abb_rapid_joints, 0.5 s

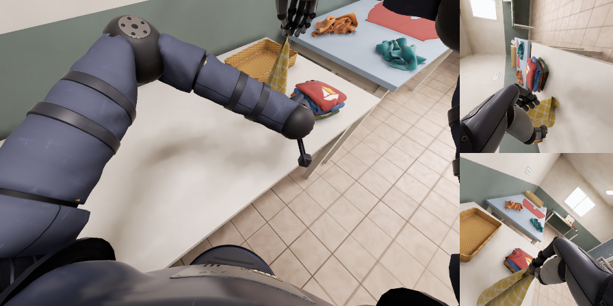R joints 116 2 -108 61 -110 97 -83, 680 -69 338, 17 -17 -97, 69 -68 24, 0, tips 15 41 124, 21 47 125, 8 49 126, -13 47 122, -28 49 109. L joints 99 -1 -113 96 37 -70 47, 565 -98 133, 58 41 -70, -58 82 0, 45, tips 15 -17 124, 21 -76 126, 4 -76 126, -13 -77 121, -28 -78 109. Torso joints 656. Base. Head 8 56. Camera 121 10 556, 55 8 -83, 14 -99 0
T_ROB_R: MoveAbsJ [116.2,2.1,-108.0,61.0,-109.7,96.6,-83.3], vmax, fine, tool0;
T_ROB_R: g_MoveTo 0.0;
T_ROB_R: Set_thumb [15.5,41.0,124.2];
T_ROB_R: Set_index [21.5,47.1,124.6];
T_ROB_R: Set_middle [7.9,48.8,126.4];
T_ROB_R: Set_ring [-12.6,47.0,121.6];
T_ROB_R: Set_little [-27.8,48.6,108.9];
T_ROB_L: MoveAbsJ [99.4,-1.2,-113.0,95.6,37.5,-70.4,47.0], vmax, fine, tool0;
T_ROB_L: g_MoveTo 44.5;
T_ROB_L: Set_thumb [14.9,-16.9,124.1];
T_ROB_L: Set_index [21.1,-76.3,125.5];
T_ROB_L: Set_middle [3.6,-76.4,125.6];
T_ROB_L: Set_ring [-12.7,-77.1,121.4];
T_ROB_L: Set_little [-28.0,-78.2,109.3];
Set_torso [656.5];
Set_base [0.0,0.0,0.0];
Set_head [8.1,55.9];

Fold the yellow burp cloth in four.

T_ROB_R: Set_thumb [19.7,73.9,107.1];
T_ROB_R: Set_index [18.5,29.3,115.6];
T_ROB_R: Set_middle [4.7,37.3,119.7];
T_ROB_R: Set_ring [-12.6,47.5,121.6];
T_ROB_L: MoveAbsJ [98.0,1.6,-114.2,93.1,35.6,-66.2,45.1], vmax, fine, tool0;
T_ROB_L: g_MoveTo 44.4;
T_ROB_L: Set_thumb [15.0,-17.0,124.1];
T_ROB_L: Set_index [21.3,-76.9,125.5];
T_ROB_L: Set_middle [3.7,-76.5,125.5];
T_ROB_L: Set_little [-27.9,-78.4,109.3];
Set_base [0.1,0.0,0.0];
